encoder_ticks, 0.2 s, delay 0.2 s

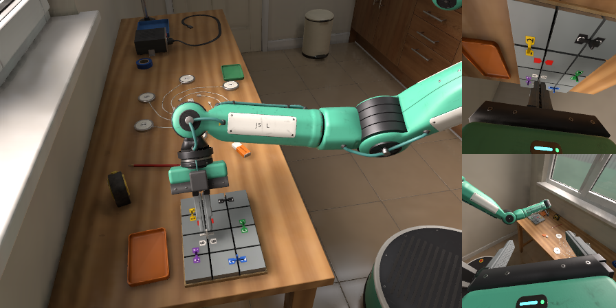R joints 54 24 -21 105 -84 87 -46, 575 -70 473, 2 90 -43, 95 12 30, 110. L joints 43 7 39 59 -56 -101 91, 573 609 61, -41 40 -82, -72 -70 1, 2. Torso joints 740. Camera 259 910 612, 47 -59 -65, -81 -59 -5
2663,2319,1815,3239,1098,3041,1528,110,2541,2125,2487,2721,1405,897,3089,2,740

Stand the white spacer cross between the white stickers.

2663,2319,1815,3239,1098,3041,1527,110,2536,2126,2490,2717,1408,905,3093,0,740
